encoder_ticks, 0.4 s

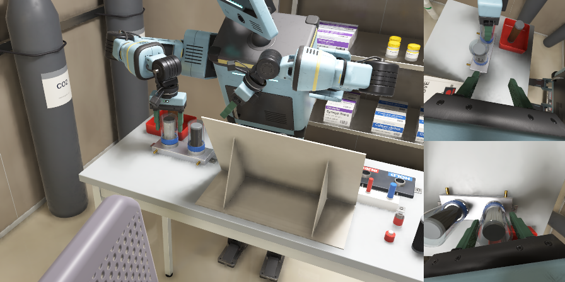R joints -41 135 84 112 104 -92 -128, 465 -195 970, 0 0 -100, 26 -97 0, 65. L joints 145 34 -93 116 -61 57 -9, 411 -6 1052, 0 -57 -82, -100 -1 0, 64. Torso joints 354. Base. Camera 1594 436 1693, -79 -33 -52, -40 92 2
1579,3586,3006,3326,3235,1005,593,65,3702,2434,993,3368,1350,2692,1943,64,354,0,0,2048

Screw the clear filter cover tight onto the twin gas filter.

1584,3589,3000,3325,3237,1005,632,25,3702,2434,993,3368,1350,2692,1943,64,354,0,0,2048
